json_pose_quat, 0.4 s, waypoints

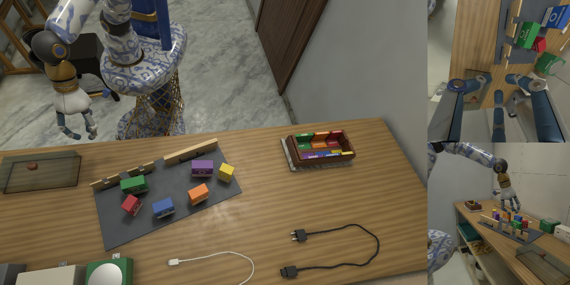R 544 146 1000, 34 12 -93, 89 27 36, 29, tips 0 -23 146, 19 11 146, -19 11 146. Base. Camera 799 591 1610, -49 -9 -87, -28 96 6
{"arm": {"position": [0.544, 0.146, 1.000], "rotation": [0.102, 0.584, 0.791, 0.153], "gripper": 0.029, "thumb": [0.000, -0.023, 0.146], "index": [0.019, 0.011, 0.146], "middle": [-0.019, 0.011, 0.146]}, "base": [0.000, 0.000, 0.000]}

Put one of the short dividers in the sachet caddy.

{"arm": {"position": [0.635, 0.179, 0.960], "rotation": [0.010, 0.436, 0.900, 0.014], "index": [0.020, 0.011, 0.147], "middle": [-0.020, 0.011, 0.147]}}
